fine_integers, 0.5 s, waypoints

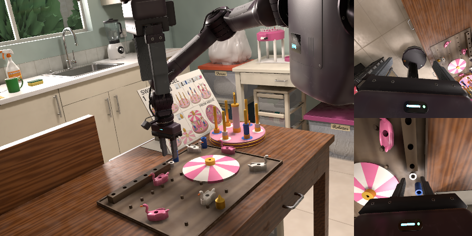R 450 -492 60, 0 0 -100, 72 -70 0, 40. L 444 159 478, 0 0 -100, 21 -98 0, 110. Base. Camera 423 702 586, -1 -95 -31, -99 6 -13
45005,-49151,6044,28914,12227,-63,3972,44394,15890,47812,-31206,-3286,27,11000,0,0,0

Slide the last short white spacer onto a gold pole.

45007,-49171,2866,28913,12247,61,3972,44425,15913,47784,-31210,-3289,36,11000,7,-1,3
